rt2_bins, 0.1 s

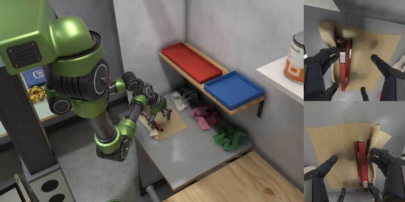R 472 65 945, 5 0 -100, -100 -1 -5, 82, tips 0 -50 145, 12 49 147, -12 49 147. L 472 197 945, 5 0 -100, 100 5 5, 81, tips 0 49 146, 12 -49 147, -12 -49 147. Base. Camera -50 -884 1997, 35 68 -64, 86 -50 -7

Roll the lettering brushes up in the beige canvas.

0 130 128 129 128 128 128 89 128 128 128 128 128 128 128 128 128 130 128 129 128 128 128 90 128 128 128 128 128 128 128 128 128 128 128 128
